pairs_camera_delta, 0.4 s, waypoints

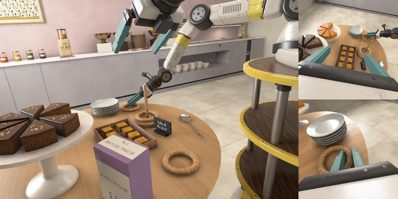R -114 21 1086, -78 62 13, -9 -32 94, 26. L -34 -142 503, -44 44 78, 84 -12 53, 110. Camera 1021, -7 -95 -32

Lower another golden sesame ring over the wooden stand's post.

R: position x=+0 y=+0 z=+1 rotation rx=+0.0 ry=+0.1 rz=+0.0 grip=-10 | L: position x=+0 y=+0 z=+0
